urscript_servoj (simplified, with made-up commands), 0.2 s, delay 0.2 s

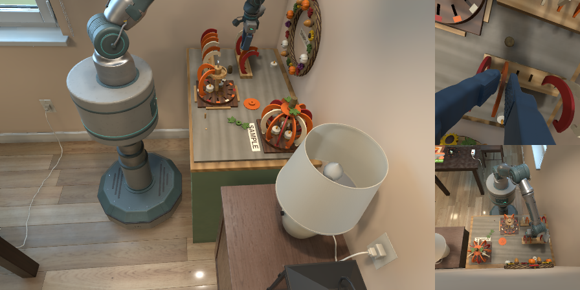R joints -24 47 82 1 54 23, 606 266 981, -5 0 -100, -2 100 0, 13. Torso joints 256. Base. Camera 321 -988 1755, 10 63 -77, 99 -8 6
servoj([-0.4264, 0.8129, 1.4237, 0.0224, 0.9446, 0.3975])
rq_move(218)
set_torso([0.256])
set_base([0.000, 0.000, 0.0000])

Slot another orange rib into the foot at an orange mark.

servoj([-0.4258, 0.8428, 1.4340, 0.0233, 0.9029, 0.3964])
